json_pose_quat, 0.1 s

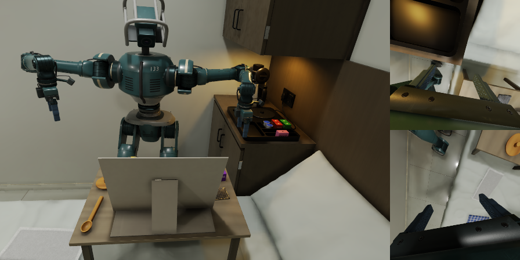R 361 -328 1057, 0 0 -100, 79 61 0, 110. L 237 511 980, -5 6 -100, 99 12 -5, 89. Base. Camera 1296 263 1494, -89 1 -45, -2 100 7
{"right": {"position": [0.361, -0.328, 1.057], "rotation": [0.000, 0.441, 0.897, 0.000], "gripper": 0.110}, "left": {"position": [0.237, 0.511, 0.980], "rotation": [0.038, -0.662, -0.748, -0.003], "gripper": 0.089}, "base": [0.000, 0.000, 0.000]}

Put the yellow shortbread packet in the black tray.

{"right": {"rotation": [-0.001, 0.442, 0.897, 0.001]}, "left": {"position": [0.273, 0.453, 0.977], "rotation": [0.026, -0.744, -0.668, 0.006], "gripper": 0.091}}
